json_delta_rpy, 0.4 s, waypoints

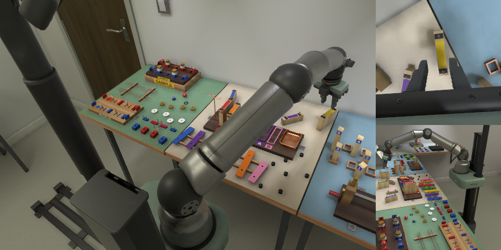R 743 -221 130, 24 -9 -97, -40 -92 -1, 34. Base. Camera -235 -284 810, 59 48 -65, 55 -83 -12

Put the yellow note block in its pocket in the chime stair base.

{"arm": {"position": {"x": 5.8, "y": -10.2, "z": -21.4}, "rotation": {"roll": -1.0, "pitch": -0.7, "yaw": 2.8}}, "base": {"forward": 0.0, "left": 0.4, "turn_left": 0.0}}
